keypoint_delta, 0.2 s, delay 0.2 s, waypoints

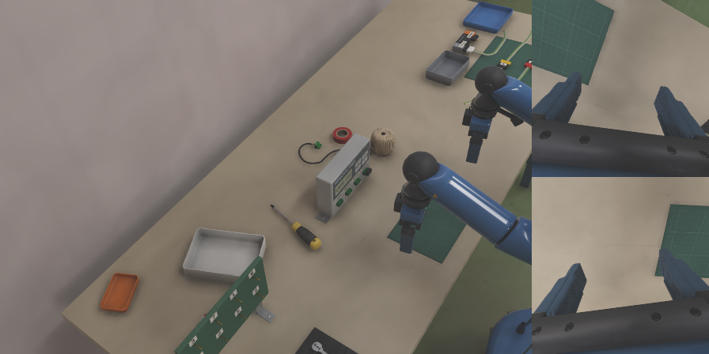R 472 1085 1108, 0 100 0, -41 0 -91, 94. L 244 1086 824, 0 100 0, -41 0 -91, 94. Base. Camera 1218, -8 72 69, 99 11 0

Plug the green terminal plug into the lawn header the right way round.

R500501501500499500500499500 L500500501 B511469568
